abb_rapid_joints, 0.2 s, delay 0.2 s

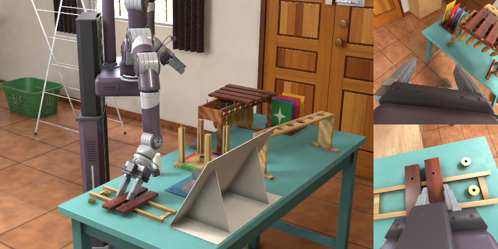R joints 79 64 35 74 58 -38 -10, 34 -657 27, -43 -51 -75, -77 63 1, 39. L joints 74 -8 59 134 104 50 -4, 266 296 260, 75 -9 -65, -9 -100 3, 94. Torso joints 786. Base. Camera 181 -2515 926, 4 95 -32, 100 -4 0
T_ROB_R: MoveAbsJ [78.9,64.1,35.1,73.9,57.8,-37.8,-9.7], vmax, fine, tool0;
T_ROB_R: g_MoveTo 39.2;
T_ROB_L: MoveAbsJ [73.5,-7.7,59.5,133.6,103.8,50.4,-4.2], vmax, fine, tool0;
T_ROB_L: g_MoveTo 94.0;
Set_torso [786.4];
Set_base [0.0,0.0,0.0];

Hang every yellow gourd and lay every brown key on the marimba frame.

T_ROB_R: MoveAbsJ [78.9,60.8,35.5,76.6,58.0,-37.7,-10.1], vmax, fine, tool0;
T_ROB_R: g_MoveTo 30.3;
T_ROB_L: MoveAbsJ [73.6,-7.6,59.5,133.5,103.7,50.4,-4.1], vmax, fine, tool0;
Set_base [-0.1,0.1,0.0];
